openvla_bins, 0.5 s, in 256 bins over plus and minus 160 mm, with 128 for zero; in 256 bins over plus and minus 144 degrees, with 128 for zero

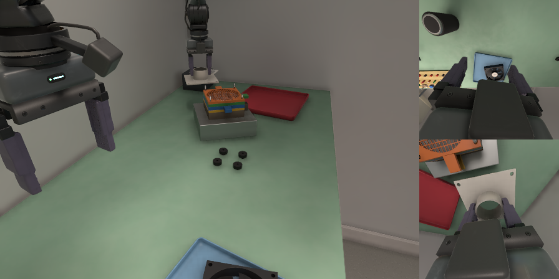R -36 -268 1048, 2 87 49, -99 10 -13, 58. L -175 24 336, 2 87 50, 53 -43 73, 94. Base. Camera 453, -2 -87 -50

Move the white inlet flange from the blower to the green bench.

119 189 182 128 128 128 129 128 128 128 128 128 128 255 128 128 128
